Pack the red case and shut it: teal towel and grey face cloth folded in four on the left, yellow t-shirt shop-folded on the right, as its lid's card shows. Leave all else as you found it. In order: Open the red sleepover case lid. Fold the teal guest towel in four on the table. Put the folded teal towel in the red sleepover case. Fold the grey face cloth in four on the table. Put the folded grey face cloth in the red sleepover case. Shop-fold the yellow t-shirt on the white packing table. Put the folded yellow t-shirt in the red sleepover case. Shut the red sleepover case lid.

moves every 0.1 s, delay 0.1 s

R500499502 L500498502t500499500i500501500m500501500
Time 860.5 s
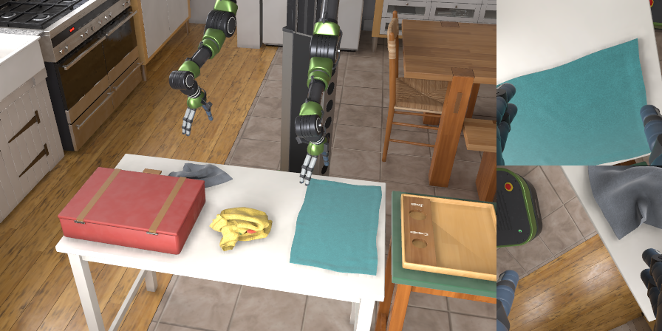C534 R446770726500600500437500422126t500425646i512574647m488574647e470684786 L558777650500600500563500578126t500575645i512426647m488426647e567684712

R499500504500501500500 L499499503499501500500t500491500i500509500m500509500
R498502507499502500500 L499500504498503500500t500488500i500512500m500512500
R496503509499503500500 L497501504497505500500t500489500i500511500m500511500
R494504510499504501500 L496500503497506499500t500489500i500511500m500511500
R492503511499505501500 L494500501496508499500t500489500i500511500m500511500
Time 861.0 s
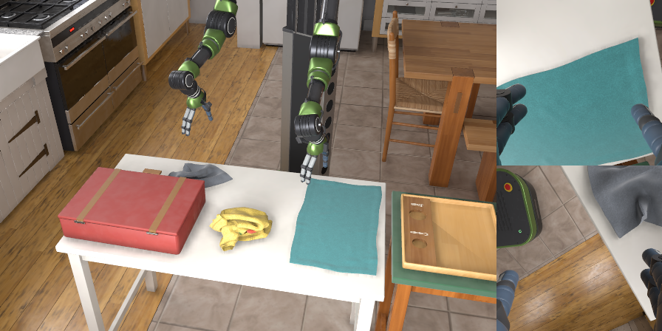C534 R445770728500600500436500423126t500425646i512574647m488574647e470686788 L558778651500600499565501576106t500562646i512439647m488439647e567686715

R490503511499506501500 L492499499496509499500t500489500i500511500m500511500
R489504512499507501500 L491499499495511499500t500489500i500511500m500511500
R487505513499508501500 L489498498494512498500t500489500i500511500m500511500
R486505515499509501500 L487498499493513498500t500489500i500511500m500511500
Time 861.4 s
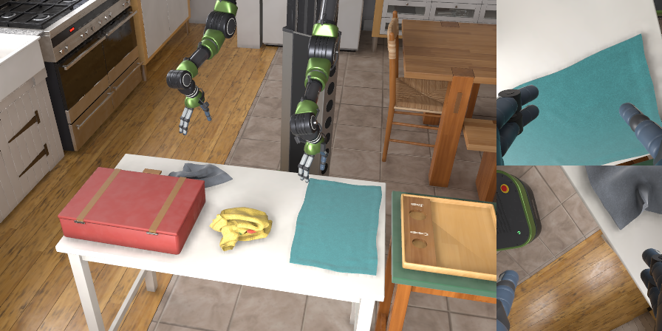C534 R442771730499600499432499427126t500425646i512574647m488574647e470687790 L556778650501600495571503570082t500550646i512451647m488451647e566687717

R485505517498510501500 L486496498493515498500t500496500i500503500m500503500
R484505519498511501500 L485496499493517497500t500485498i500512499m500512499
R484506521498512501500 L483494499492518497500t500496499i500503499m500503499
R482506522498513502500 L481493500492519496500t500485497i500513498m500513498
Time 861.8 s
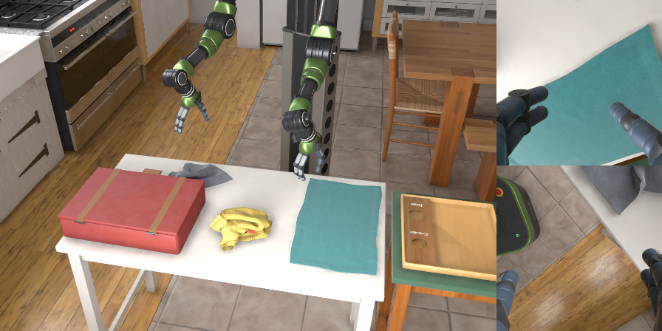C534 R438773734498600498425497434126t500425646i512574647m488574647e469689794 L552777649501599488581506559061t500539646i512461647m488461647e565690722

R482506524498514502500 L479491501491521496500t500504500i500498500m500498500
R481507526498514502500 L478490502491522495500t500506501
R481507528499515501500 L477489504490523495500
R481507529499516501500 L475488506490524494500
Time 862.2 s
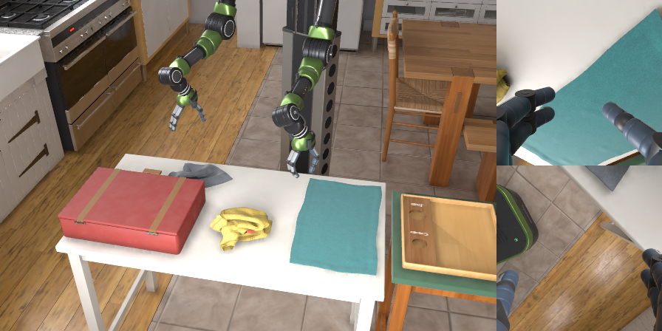C534 R432775741496600496416494445126t500425646i512574647m488574647e468692801 L546775648502598479591506540053t500535645i512465646m488465646e563693728

R482506530498517501500 L475486508490524494500t500501500
R483506531498518502500 L474486509491524493500
R484505532498518502500 L475486511491523492500
R486505532498517502500 L475487513491522492500
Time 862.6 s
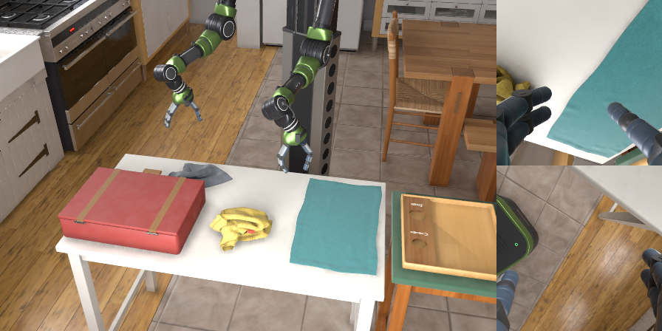C534 R426777749494600496408493460126t500425646i512574647m488574647e468695808 L538771650502595469599503515059t500539645i512463646m488463646e563697737

R487505532499517501500 L476487515491521492500
R488504532499517501500 L476489517491520492500
R489504532499518501500 L477490519491519492500
R490503532498518501500 L477492521491518492500
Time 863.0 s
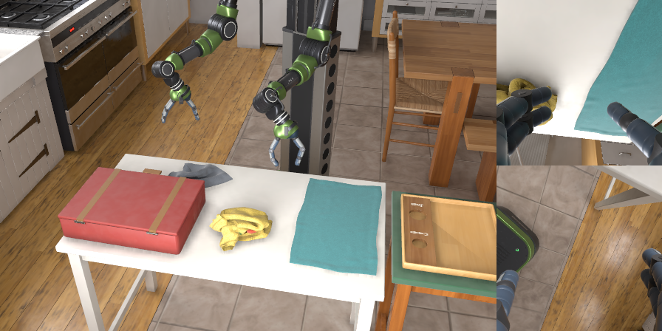C534 R422779759492600495403491478126t500425646i512574647m488574647e470698815 L531767653502592460600495493059t500539645i512463646m488463646e563700745

R491502532498517501500 L478494522492517492500
R492502533498517501500 L479495523492517492500
R493501532499517501500 L480496524492517492500
R495501532499518501500 L479496525492517492500
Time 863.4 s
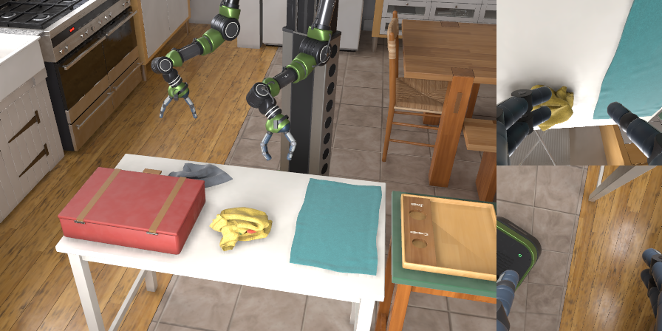C534 R418780770490599495401490499126t500425646i512574647m488574647e474701823 L523765660502587451595484474059t500539645i512463646m488463646e565702753

R496500531499518501500 L479496526491516492500
R498500531499518501500 L479496526491516493500
R499500531499517500500 L480496527491517493500
R499499531499517500500 L479495528492517494500
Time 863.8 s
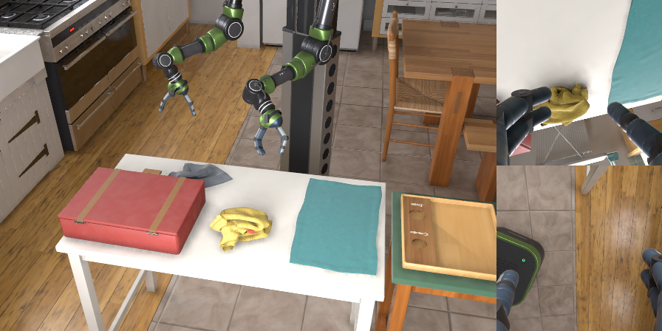C534 R417781778489599496402489515126t500425646i512574647m488574647e477703827 L517764667500583444589474461059t500539645i512463646m488463646e567703758

R501498531498517500500 L480495529492517493500
R502497530498518500500 L479495530491517494500
R503497530498518500500 L480495530491518494500
R504497529499518500500 L480494531491518494500
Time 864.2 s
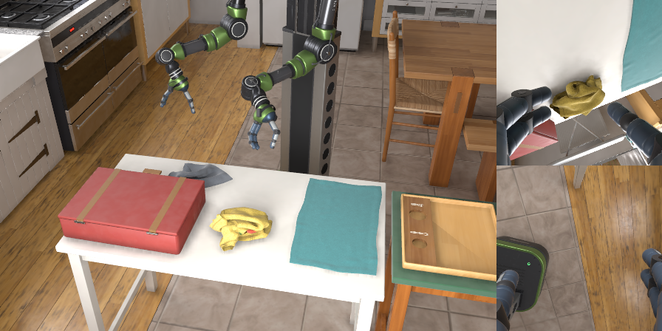C534 R417780787488599496406490533126t500425646i512574647m488574647e482704832 L510763675495578438578464449059t500539645i512463646m488463646e571704763

R504496528499518500500 L480494532491518494500
R506496528499518500500 L480494533491518494500
R507495527498517500500 L481494534492518495500
R508495527498517500500 L481493535492518495500
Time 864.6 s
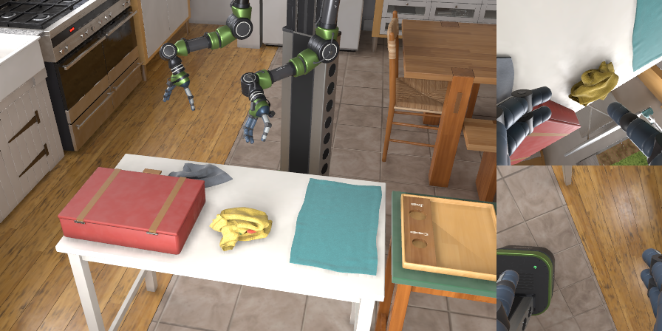C534 R418779796488599497414491550126t500425646i512574647m488574647e488705836 L504761684488572432565454440059t500539645i512463646m488463646e575705767

R508494526498517499500 L481493536492519495500
R509493525498518499500 L481493536491519496500
R510493524498517499500 L482493537491519496500
R510492523498518499500 L483493538491519496500
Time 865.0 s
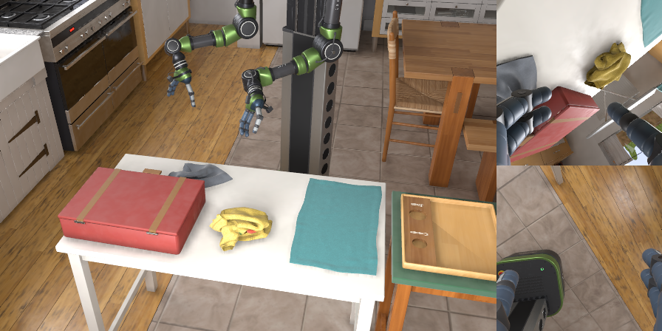C534 R420778804488599497424493565126t500425646i512574647m488574647e495705839 L497759695479567429550445433059t500539645i512463646m488463646e580705769

R511492523498517499500 L484493539491519496500
R512491522498517499500 L485493540491519496500
R512491521498517499500 L485493541491519497500
R513490520498517499500 L486493542491519497500
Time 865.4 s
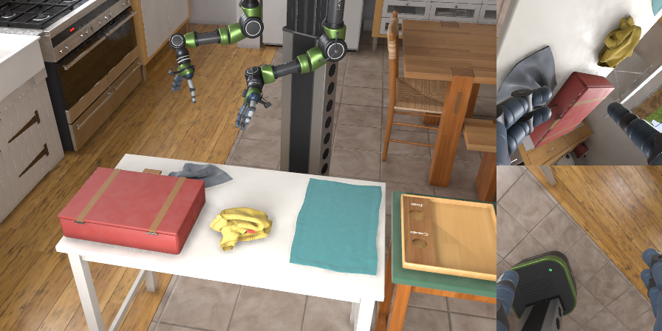C534 R423775811489599497439496579126t500425646i512574647m488574647e504705840 L491756708466561428532436430059t500539645i512463646m488463646e586705770

R513490519497518499500 L487492543491519498500
R514489519497518499500 L488493544491519498500
R514489518497518499500 L490493545492519498500
R514488516497517499500 L490493546492520498500
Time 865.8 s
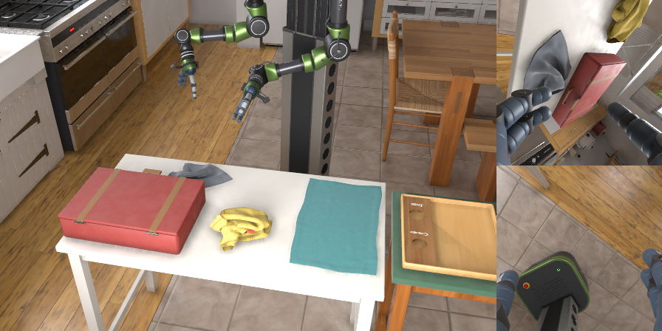C534 R426773817490599496453499588126t500425646i512574647m488574647e509704840 L487754719456556430518429432059t500539645i512463646m488463646e589705770

R515488516497517499500 L492493546492520498500
R515487515497517499500 L493493547491520498500
R515486514497517499500 L494493548491519499500
R515486513497517499500 L496494548491519499500
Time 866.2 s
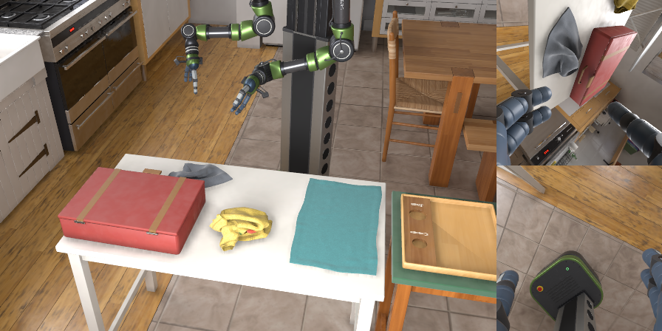C534 R431769821490599495470502595126t500425646i512574647m488574647e516703838 L484752733443551436503423436059t500539645i512463646m488463646e594704768

R515485511497516499500 L496494548492519500500
R515486511497516499500 L498495547492519500500
R514486510496515499500 L500495546493519500500
R513486508496515499500 L501495544493518500500
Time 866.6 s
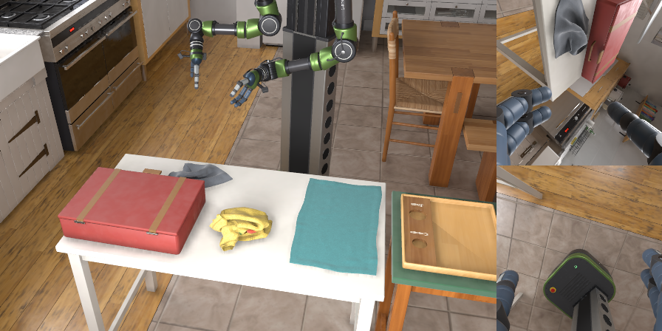C534 R435764825490599493489506599126t500425646i512574647m488574647e525701835 L482750750430546445489417446059t500539645i512463646m488463646e597704764

R512486507496514499500 L502495542494517501500
R511487506497513499500 L503496539494515501500
R510487505497512499500 L504496537495514501500
R509488505497511499500 L504496534495513501500
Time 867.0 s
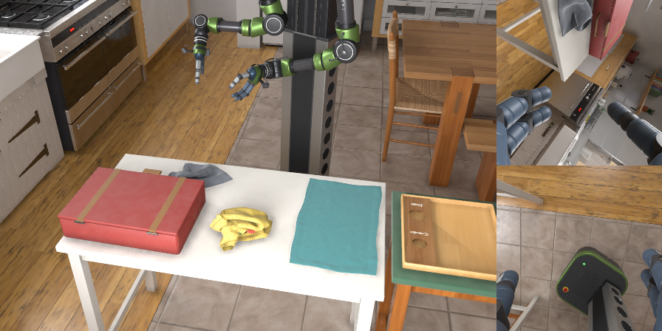C534 R439760827490599490504510599126t500425646i512574647m488574647e529699831 L482749763421542454481413454059t500539645i512463646m488463646e599703761

R509489504497510499500 L505497531496512501500
R508490504498509499500 L505497528496511501500
R507491503498508499500 L505497525497510501500
R506492503498507499500 L504497522497509501500
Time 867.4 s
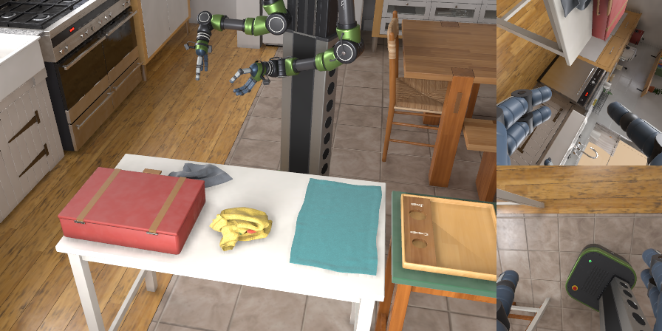C534 R441757829490599488514513598126t500425646i512574647m488574647e532697828 L483748772416539462476411461059t500539645i512463646m488463646e599703759

R505493502498506500500 L504498520497508501500
R505494502498505500500 L504498517498507501500
R504494501499505500500 L503499515498505500500
L503499510499504500500
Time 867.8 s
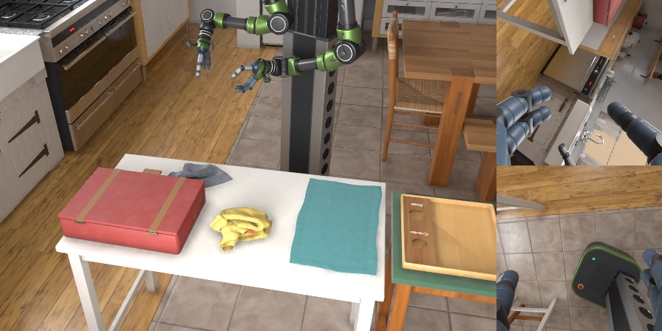C534 R443755829489599487520515597126t500425646i512574647m488574647e534696827 L484747778413537468474410465059t500539645i512463646m488463646e599703757

R502497501
L501499503
hold
hold
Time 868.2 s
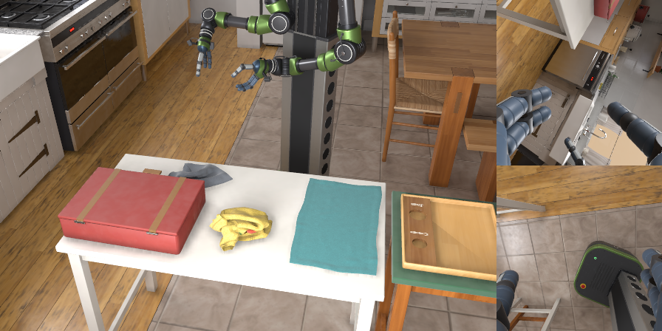C534 R444754829489599487523515596126t500425646i512574647m488574647e535696826 L485747780412537470473410467059t500539645i512463646m488463646e600703757

hold
B502499501
B508497505
B516494510
B525491515
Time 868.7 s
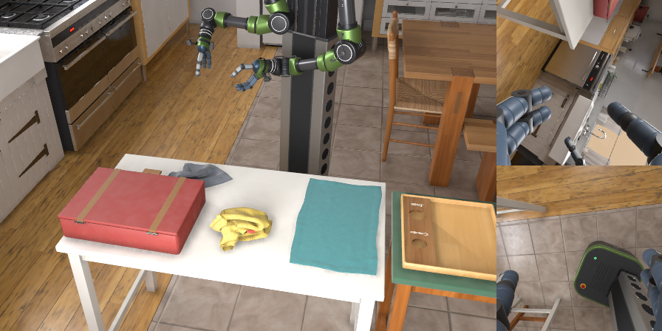C534 R442754828489599487522515596126t500425646i512574647m488574647e534696825 L484746779412537470474410467059t500539645i512463646m488463646e599703756

B533489519
B541487524
B548484528
B554482532
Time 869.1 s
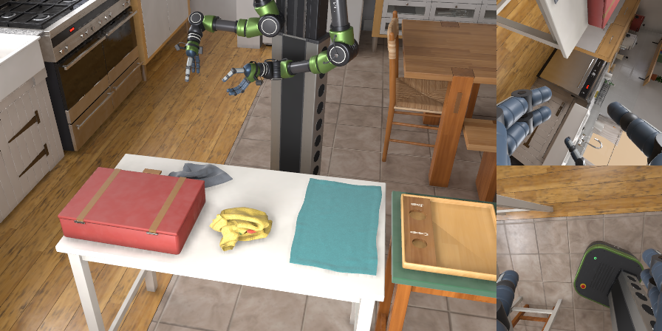C534 R429754813490599486516515598126t500425646i512574647m488574647e523696817 L474747767414537465475410465059t500539645i512463646m488463646e591703752

B558481535
B562480538
B566479539
B569478541
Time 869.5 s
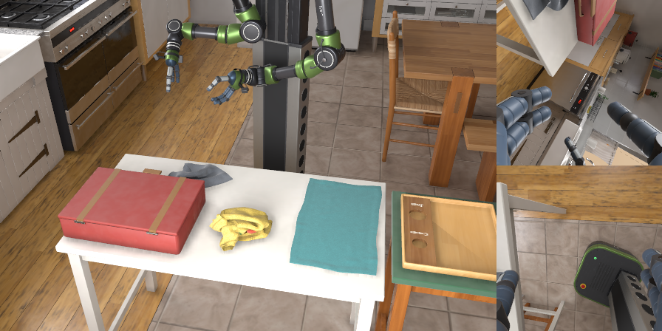C534 R407754783492599485505515599126t500425646i512574647m488574647e497696795 L456747742419537455480410462059t500539645i512463646m488463646e573703739

B570478541
B570477542
B568478541
B566478540
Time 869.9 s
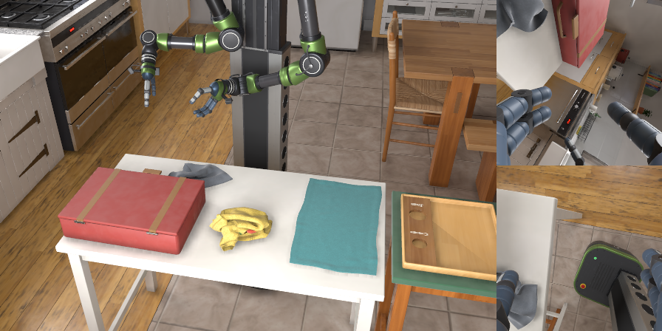C534 R389754752493599485495515599126t500425646i512574647m488574647e481696778 L443747717424537447483410460059t500539645i512463646m488463646e562703729

B563480537
B559481535
B554482532
B547484529
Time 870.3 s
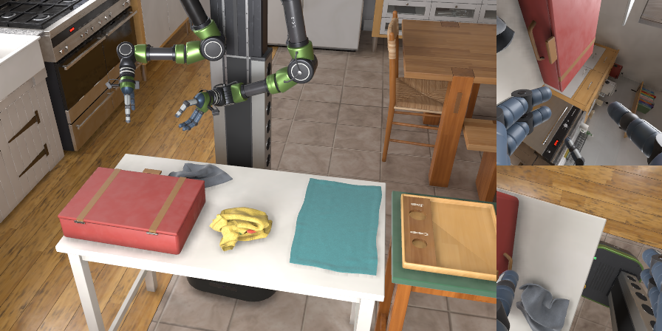C534 R375754721495599484484515598126t500425646i512574647m488574647e463696755 L432747691430537439488410459059t500539645i512463646m488463646e549702715

B541486524
B533489520
R502499502499500500500 B526491515
B517494510
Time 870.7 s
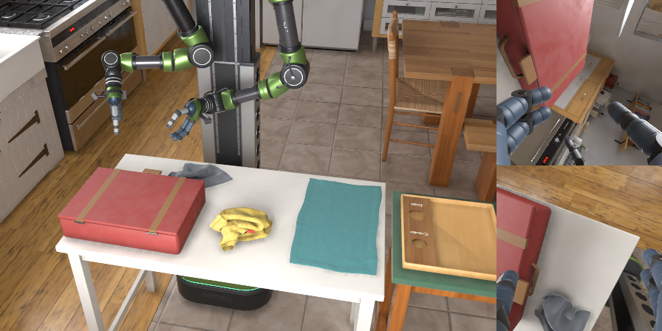C534 R368754700496599484478515596126t500425646i512574647m488574647e453696739 L427747674434537435490410458059t500539645i512463646m488463646e541702705

B509497505
hold
hold
hold
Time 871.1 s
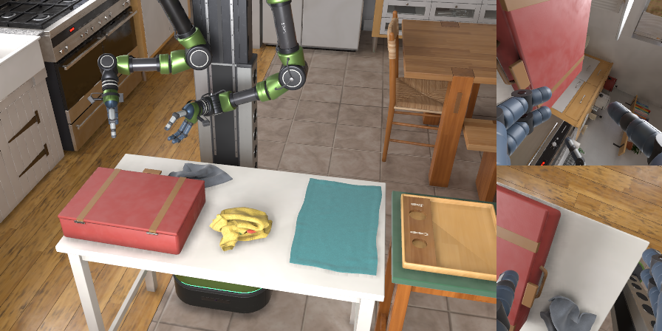C534 R367754696496599483477515596126t500425646i512574647m488574647e450696734 L426747671435537434491410458059t500539645i512463646m488463646e539702702

hold
hold
hold
R500503500e500503500 L500503500e500503500
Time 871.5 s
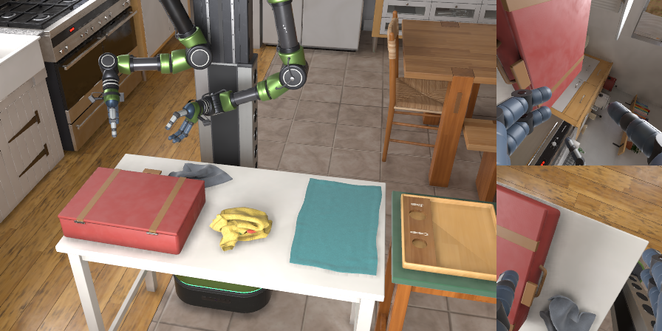C534 R367754696496599483477516596126t500425646i512574647m488574647e450696734 L426747671435537434491410458059t500539645i512463646m488463646e539702702

R500510501e500510500 L500510501e500510500
R501519501e500519500 L501519501e500519500
R501528501e500526500 L500528501e499526500
R500534500e500530500 L500534500e498530500
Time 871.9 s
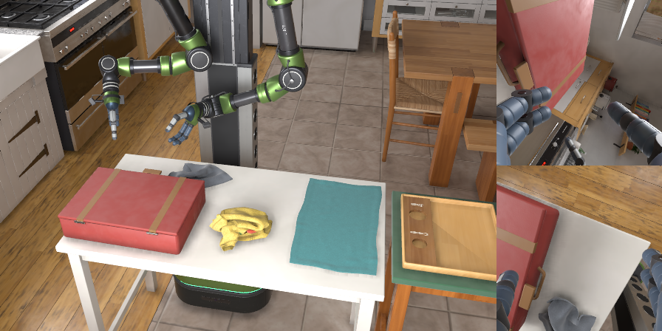C534 R367759696496599483477516596126t500425646i512574647m488574647e450700734 L426751671435537434491410458059t500539645i512463646m488463646e539707702

R500535500e499531500 L500535500e498531500
R500534500e499531500 L500534500e498531500
R500531500e500530500 L500531500e499530500
R500527501e500530500 L500527501e501529500
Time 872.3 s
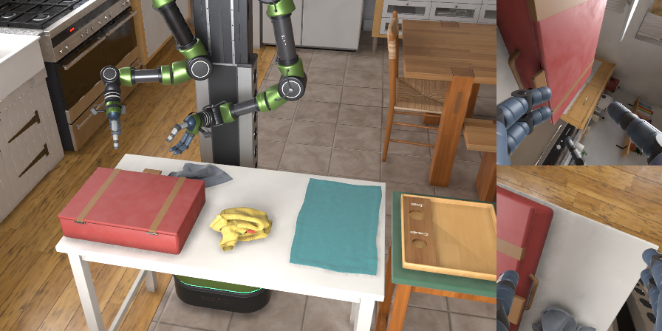C534 R367769696496599483477515596126t500425646i512574647m488574647e450709734 L426762671435537434491410458059t500539645i512463646m488463646e539716702

R500519501e500526500 L500519501e503525499
hold
hold
hold
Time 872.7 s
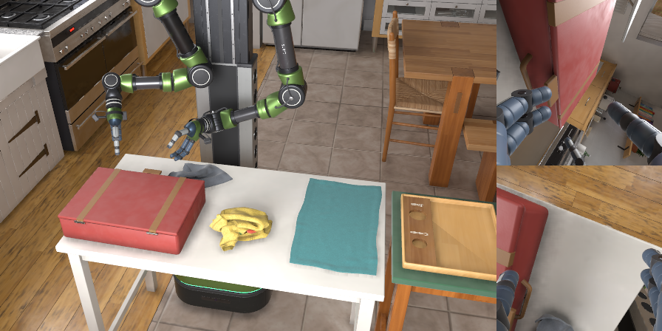C534 R367774696496599483477515596126t500425646i512574647m488574647e450715734 L426766671435537434491410458059t500539645i512463646m488463646e539722702

hold
Lt500499500i500501500m500501500
L499501500501500500500t500491500i500509500m500509500
L496503501502499499500t500488500i500512500m500512500
L493505501504499498500t500497500i500502500m500502500
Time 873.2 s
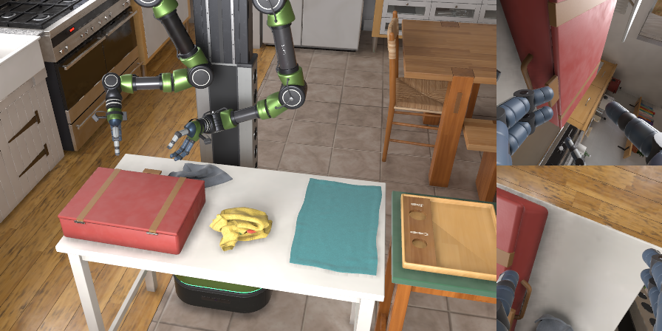C534 R367774696496599483477515596126t500425646i512574647m488574647e450716734 L426767671435538434491410457045t500532645i512469646m488469646e539722702

L490508502506498497500t500487497i500510498m500510498
L487511501508498497500t500497500i500502500m500502500
L485513501510497496500t500487496i500510498m500510498
L484514500510497496500t500502501i500500501m500500501
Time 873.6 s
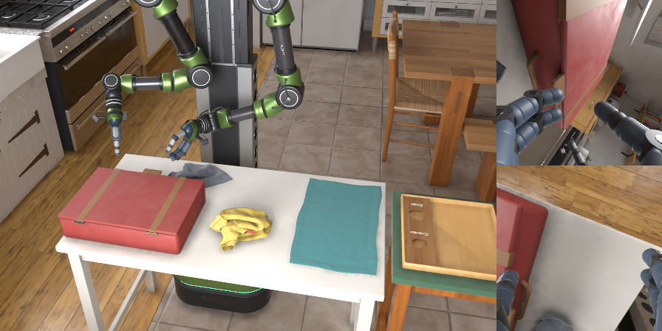C534 R367774696496599483477515596126t500425646i512574647m488574647e450716734 L423770671438544436489414451031t500523644i512476646m488476646e536723703

L483514499510497496500t500494499i500505500m500505500
L483515498509497496500t500505502i500498501m500498501
L483515496508497496500i500498501m500498501
L484516495507498497500
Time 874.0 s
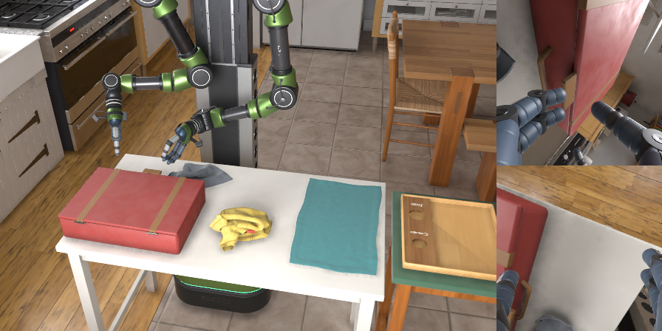C534 R367774696496599483477515596126t500425646i512574647m488574647e450716734 L418774671441552438488419443028t500523644i512477646m488477646e531724704

L484516494506498497500
L485516493
L486516492503499499500
L488516490
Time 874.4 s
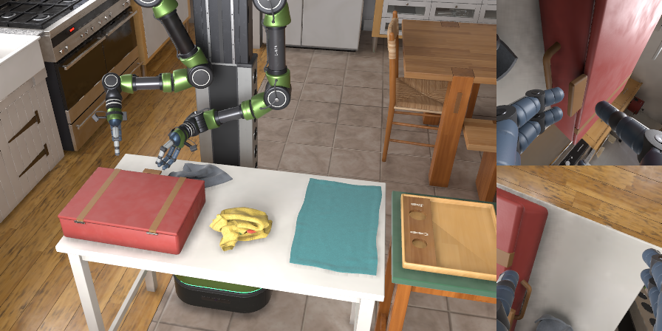C534 R367774696496599483477515596126t500425646i512574647m488574647e450716734 L413780669444558440487423438033t500526645i512475647m488475647e524725705

L488514488
L489512486
L488508484
L489504484
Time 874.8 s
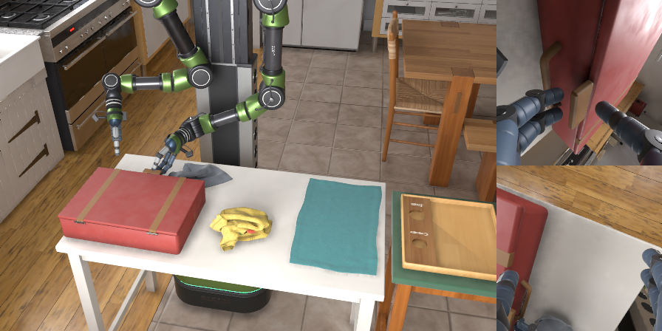C534 R367774696496599483477515596126t500425646i512574647m488574647e450716734 L409784665444558441487423437033t500526645i512475647m488475647e519725706

L490502486
L491500488
L494500492
L496499495
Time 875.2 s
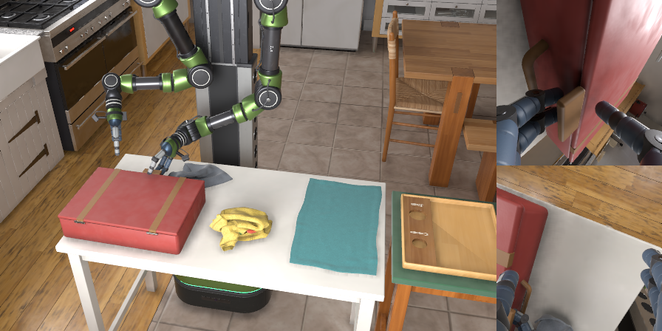C534 R367774696496599483477515596126t500425646i512574647m488574647e450716734 L406784661444558441487423437033t500526645i512475647m488475647e516725706

hold
hold
hold
L500498500t500497501m500503500
L500496502t500495499i500505499m500505499
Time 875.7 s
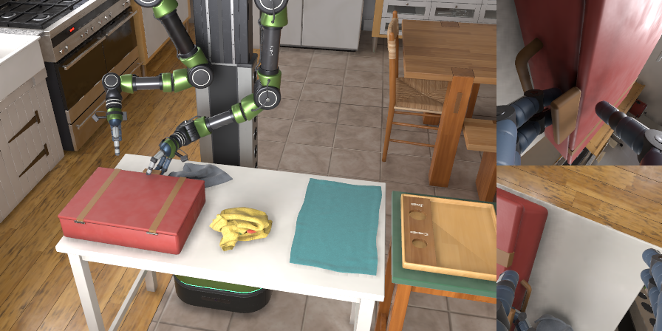C534 R367774696496599483477516596126t500425646i512574647m488574647e450716734 L406784660444558441487423437034t500526645i512474647m488475647e515725706

L500493502500501500500
L500489503
L500484502501501500500t500501501i500503500m500501500
L500480501501500500500t500502501i500503500m500501500
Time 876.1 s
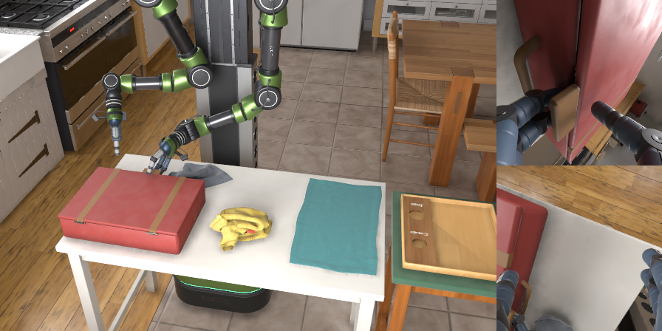C534 R367774696496599483477515596126t500425646i512574647m488574647e450716734 L406783661444558441486423437027t500521644i512476647m488478647e516725706

L501478499i500503500m500501500
L500477498501500500500i500503500
L500477497501500500500
L500477497i500500499
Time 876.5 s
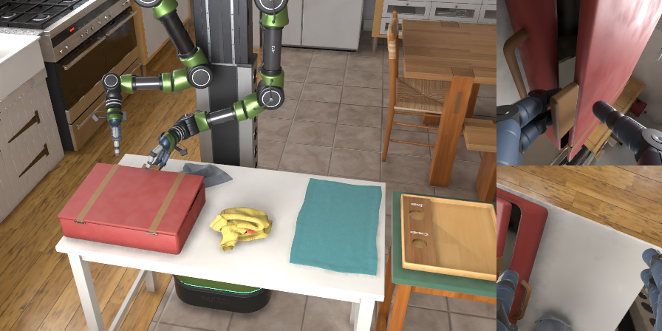C534 R367774696496599483477516596126t500425646i512574647m488574647e450716734 L405776660444559442486424436028t500523645i512479647m488476647e519725706

L500477496501500500500i500499500m500503499
L499477495501500500500
L499477494502500500500
L499478494m500504498
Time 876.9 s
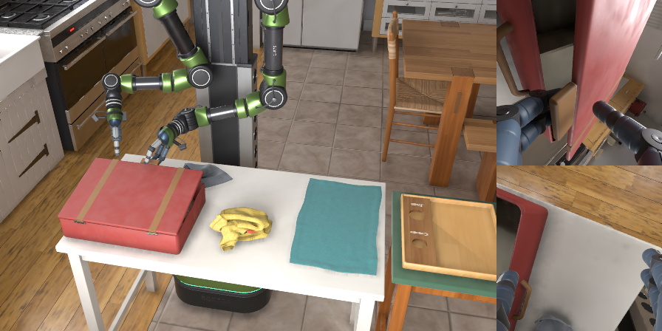C534 R367774696496599483477516596126t500425646i512574647m488574647e450716734 L405769659444560443486425435029t500523645i512478647m488476647e522725706

L499478493m500505498
L499478493501500500500
L499478493m500505499
L499478492501500500500
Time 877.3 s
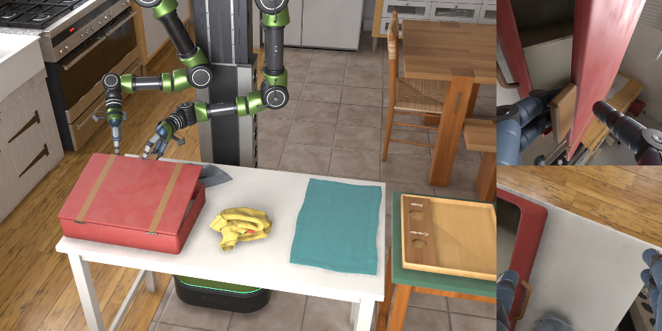C534 R367774696496599483477516596126t500425646i512574647m488574647e450716734 L405764657444561444486426434028t500523645i512478647m488477646e522725706

L499478492501500500500
L499479492501500500500
L499481492
L499483493501500500500m500504500
